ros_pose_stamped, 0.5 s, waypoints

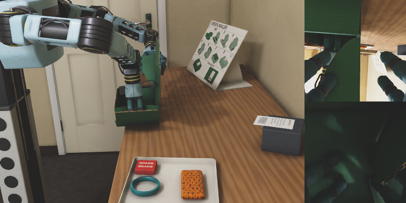R 409 -62 17, 5 -6 -100, 7 -100 6, 41, tips 18 -27 130, 19 31 131, -19 30 131, -19 -20 128. L 469 176 136, 5 -90 -44, 99 8 -6, 62, tips 19 39 131, 19 -39 131, -19 -34 131, -19 40 131. Base. Camera 530 -1318 534, -4 94 -34, 100 3 -5
right_pose: {position: {x: 0.4087, y: -0.0617, z: 0.0172}, orientation: {x: 0.999, y: 0.035, z: 0.025, w: 0.030}}
right_gripper: {position: 0.0415}
right_thumb: {thumb_x: 0.0184, thumb_y: -0.0269, thumb_z: 0.1297}
right_index: {index_x: 0.0186, index_y: 0.0308, index_z: 0.1306}
right_middle: {middle_x: -0.0186, middle_y: 0.0296, middle_z: 0.1310}
right_ring: {ring_x: -0.0186, ring_y: -0.0196, ring_z: 0.1282}
left_pose: {position: {x: 0.4688, y: 0.1759, z: 0.1358}, orientation: {x: 0.562, y: 0.636, z: -0.376, w: 0.371}}
left_gripper: {position: 0.0616}
left_thumb: {thumb_x: 0.0189, thumb_y: 0.0392, thumb_z: 0.1313}
left_index: {index_x: 0.0186, index_y: -0.0386, index_z: 0.1309}
left_middle: {middle_x: -0.0186, middle_y: -0.0344, middle_z: 0.1306}
left_ring: {ring_x: -0.0186, ring_y: 0.0395, ring_z: 0.1313}
base: {forward: 0.0000, left: 0.0000, turn_left: 0.000}

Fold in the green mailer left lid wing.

right_pose: {position: {x: 0.4084, y: -0.0655, z: 0.0056}, orientation: {x: 0.998, y: 0.034, z: 0.019, w: 0.043}}
right_gripper: {position: 0.0411}
right_thumb: {thumb_x: 0.0184, thumb_y: -0.0249, thumb_z: 0.1307}
right_index: {index_x: 0.0186, index_y: 0.0304, index_z: 0.1306}
right_middle: {middle_x: -0.0186, middle_y: 0.0264, middle_z: 0.1311}
right_ring: {ring_x: -0.0186, ring_y: -0.0226, ring_z: 0.1312}
left_pose: {position: {x: 0.4743, y: 0.1273, z: 0.1353}, orientation: {x: 0.563, y: 0.635, z: -0.378, w: 0.370}}
left_gripper: {position: 0.0621}
left_index: {index_x: 0.0186, index_y: -0.0391, index_z: 0.1306}
left_middle: {middle_x: -0.0186, middle_y: -0.0437, middle_z: 0.1313}
left_ring: {ring_x: -0.0186, ring_y: 0.0398, ring_z: 0.1314}
base: {forward: -0.0001, left: 0.0000, turn_left: 0.000}
